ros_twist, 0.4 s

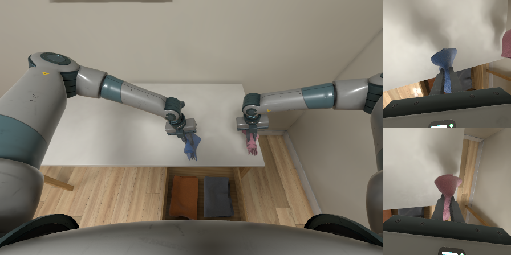R 524 -309 955, -3 -29 -96, -9 -95 29, 16. L 502 10 955, -1 -25 -97, -3 -97 25, 15. Base. Head 0 55. Camera 129 -1 1628, 57 0 -82, 0 -100 0

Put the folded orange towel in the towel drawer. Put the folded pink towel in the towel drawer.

right_twist: {linear: {x: -0.088, y: 0.057, z: 0.014}, angular: {x: -0.01, y: 0.00, z: 0.02}}
right_gripper: {position: 0.009}
left_twist: {linear: {x: -0.012, y: 0.028, z: 0.007}, angular: {x: 0.02, y: 0.00, z: 0.48}}
left_gripper: {position: 0.009}
cmd_vel: {linear: {x: 0.000, y: 0.000}, angular: {z: 0.000}}
head: {pan: 0.00, tilt: 0.00}
